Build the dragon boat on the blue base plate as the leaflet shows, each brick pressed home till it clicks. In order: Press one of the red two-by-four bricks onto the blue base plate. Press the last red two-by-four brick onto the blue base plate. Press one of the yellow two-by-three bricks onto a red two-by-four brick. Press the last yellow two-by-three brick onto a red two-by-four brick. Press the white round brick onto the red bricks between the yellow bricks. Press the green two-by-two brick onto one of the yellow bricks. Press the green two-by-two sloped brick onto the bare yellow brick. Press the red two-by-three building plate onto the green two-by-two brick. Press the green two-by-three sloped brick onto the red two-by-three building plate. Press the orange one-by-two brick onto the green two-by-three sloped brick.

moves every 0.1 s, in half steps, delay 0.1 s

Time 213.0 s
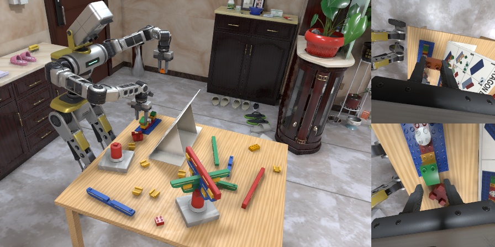C531 R451729629500600500593500463048e405662575 L477670679500600500592500462031e451630745

hold
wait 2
R491492482 L493516488
R479482460 L484532473
R465472433 L474552456
R456466418 L468566443
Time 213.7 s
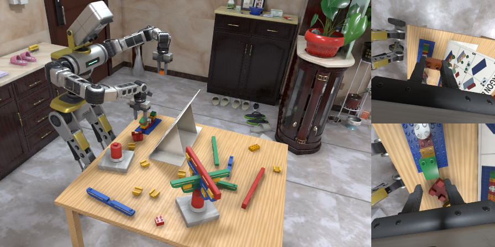C531 R448727625500600500593500463048e402661571 L476673677500600500592500462031e452631743

R452462410 L464576438
R451460407 L466576436e519514453
R448460408499500502500 L464576438499498502500e518514452
R448460408 L463576437
R449462406 L463576437
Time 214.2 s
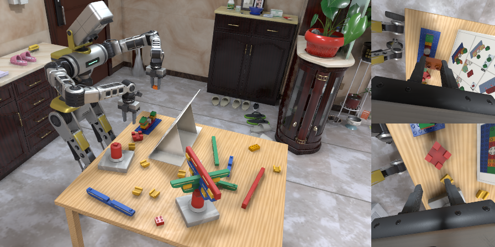C531 R436717602501600500593500463048e384655552 L467692661500600500593500462031e457635732

R451460407 L466576436
R450460409 L466576436
R452464413 L466576439498498499500
R463472430 L469570446e503528437
R473480453 L476562457
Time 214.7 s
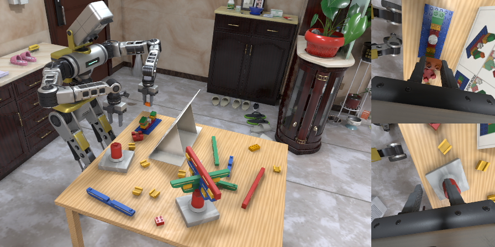C531 R422706578500600500593500463048e360651541 L457713644500600500593500463031e461644714

R487490477 L487552477
R496496492 L496542492
L500524500
hold
L500500500
